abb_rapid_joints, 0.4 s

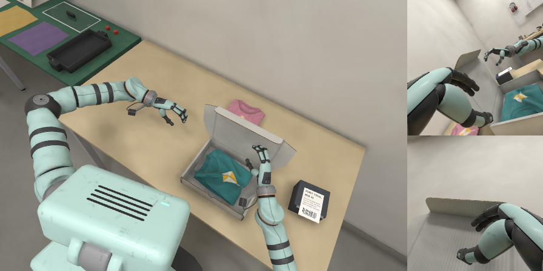R joints 33 40 -30 114 -25 -12 104, 547 -64 1027, 54 79 -31, 53 -3 85, 45, tips 13 11 104, 17 69 106, 3 68 105. L joints 78 85 -81 92 -16 58 80, 517 237 1010, 1 -61 -79, -40 73 -56, 43, tips 13 -12 104, 18 -68 105, 3 -68 105. Torso joints 219. Base. Camera 104 -119 1745, 48 27 -84, 56 -82 5
T_ROB_R: MoveAbsJ [32.7,40.3,-29.6,114.2,-25.5,-11.8,104.2], vmax, fine, tool0;
T_ROB_R: g_MoveTo 45.0;
T_ROB_R: Set_thumb [12.7,10.7,104.4];
T_ROB_R: Set_index [17.5,68.7,105.5];
T_ROB_R: Set_middle [3.4,67.9,105.4];
T_ROB_L: MoveAbsJ [77.8,85.0,-81.2,92.1,-15.9,57.7,80.5], vmax, fine, tool0;
T_ROB_L: g_MoveTo 43.3;
T_ROB_L: Set_thumb [12.8,-12.0,104.5];
T_ROB_L: Set_index [17.8,-67.7,105.1];
T_ROB_L: Set_middle [3.5,-68.0,105.3];
Set_torso [218.8];
Set_base [0.0,0.0,0.0];

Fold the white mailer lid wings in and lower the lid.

T_ROB_R: MoveAbsJ [29.0,51.2,-26.4,117.6,-14.6,-9.9,110.7], vmax, fine, tool0;
T_ROB_R: g_MoveTo 44.8;
T_ROB_R: Set_thumb [12.6,10.6,104.3];
T_ROB_R: Set_index [17.5,68.5,105.5];
T_ROB_R: Set_middle [3.4,68.0,105.5];
T_ROB_L: MoveAbsJ [76.4,84.1,-81.5,88.3,-8.4,56.6,89.3], vmax, fine, tool0;
T_ROB_L: g_MoveTo 45.2;
T_ROB_L: Set_thumb [12.9,-10.6,104.6];
T_ROB_L: Set_index [17.8,-68.4,105.2];
T_ROB_L: Set_middle [3.4,-67.9,104.9];
